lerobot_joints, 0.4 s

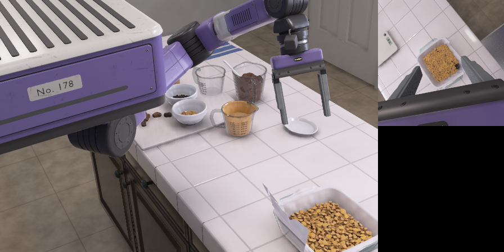R joints -35 95 58 105 67 97 37, 735 -188 355, -6 -40 -92, -91 40 -12, 86. Torso joints 470. Camera 32 -1047 996, 37 77 -51, 88 -46 -7
{"j1.pos": -34.6, "j2.pos": 94.9, "j3.pos": 58.2, "j4.pos": 105.0, "j5.pos": 66.7, "j6.pos": 96.9, "j7.pos": 37.1, "grip.pos": 78, "t1.pos": 469.8}

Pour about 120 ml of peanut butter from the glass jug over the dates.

{"j1.pos": -42.3, "j2.pos": 88.2, "j3.pos": 55.8, "j4.pos": 101.6, "j5.pos": 73.5, "j6.pos": 98.5, "j7.pos": 35.8, "grip.pos": 74, "t1.pos": 474.2}
